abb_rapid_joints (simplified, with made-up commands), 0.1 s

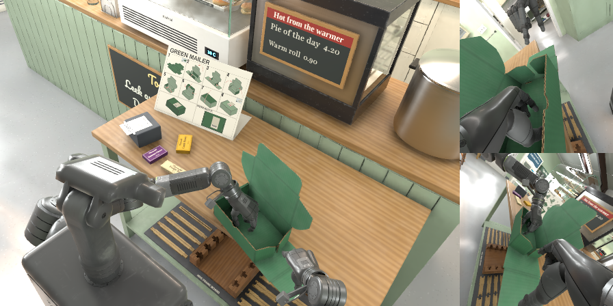R joints 16 51 -17 118 73 -58 -26, 426 -206 895, 21 16 -96, 54 80 25, 69, tips 16 -12 123, 15 101 125, 6 43 74, -10 40 66, -21 39 60. L joints 50 19 -51 77 69 -69 -40, 507 21 818, 0 0 -100, -20 98 -1, 20, tips 14 -22 124, 15 -70 125, 6 -44 74, -10 -40 66, -21 -39 60. Torso joints 298. Base. Camera -140 -371 1896, 58 42 -70, 62 -78 5
T_ROB_R: MoveAbsJ [16.0,51.4,-16.8,117.9,72.7,-57.9,-26.1], v10, fine, tool0;
T_ROB_R: g_MoveTo 69.4;
T_ROB_R: Set_thumb [15.6,-12.0,122.8];
T_ROB_R: Set_index [15.0,101.5,125.0];
T_ROB_R: Set_middle [6.1,43.3,73.9];
T_ROB_R: Set_ring [-9.8,40.4,65.7];
T_ROB_R: Set_little [-21.0,38.8,59.7];
T_ROB_L: MoveAbsJ [50.4,18.7,-51.0,77.2,69.4,-69.4,-39.9], v10, fine, tool0;
T_ROB_L: g_MoveTo 19.7;
T_ROB_L: Set_thumb [13.9,-22.2,124.3];
T_ROB_L: Set_index [15.0,-70.3,125.3];
T_ROB_L: Set_middle [6.4,-43.6,74.4];
T_ROB_L: Set_ring [-9.7,-39.9,66.1];
T_ROB_L: Set_little [-21.3,-39.0,59.5];
Set_torso [298.2];
Set_base [0.0,0.0,0.0];

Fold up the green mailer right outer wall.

T_ROB_R: MoveAbsJ [-1.8,58.4,-7.9,122.5,75.1,-44.9,-30.6], v800, fine, tool0;
T_ROB_R: g_MoveTo 69.6;
T_ROB_R: Set_thumb [15.4,-12.0,122.8];
T_ROB_R: Set_index [15.0,105.1,124.0];
T_ROB_R: Set_middle [6.6,43.2,73.3];
T_ROB_R: Set_little [-21.5,38.8,59.9];
T_ROB_L: MoveAbsJ [49.5,18.6,-51.2,76.1,69.3,-68.6,-40.9], v80, fine, tool0;
T_ROB_L: g_MoveTo 18.2;
T_ROB_L: Set_thumb [12.8,-26.1,123.9];
T_ROB_L: Set_index [14.9,-74.5,125.9];
T_ROB_L: Set_middle [6.4,-43.1,74.4];
T_ROB_L: Set_ring [-9.7,-39.9,66.3];
T_ROB_L: Set_little [-20.9,-39.1,59.4];
